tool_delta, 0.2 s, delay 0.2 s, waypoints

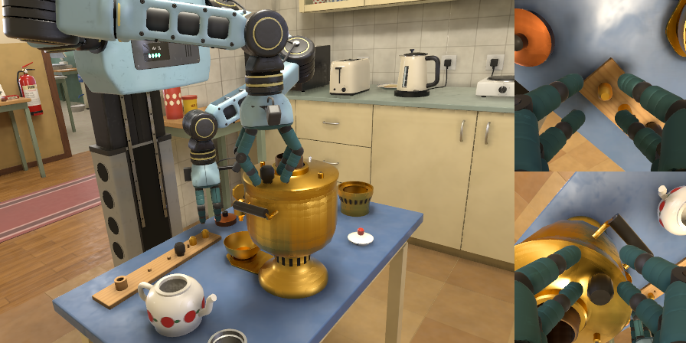R 7 218 625, 0 100 0, -99 0 -14, 31, tips 19 -23 131, 19 24 131, -19 23 131, -19 -24 131. L -142 405 882, 0 100 0, 18 0 -98, 28, tips 19 22 131, 19 -22 131, -19 -22 131, -19 22 131. Base. Camera 476, -2 33 95, 100 6 0

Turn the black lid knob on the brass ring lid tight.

R497490500500501434501t500499500i500500500m500500500r500500500 L500500500500500500499t500500499i500500500m500500500r500500500 B500500500
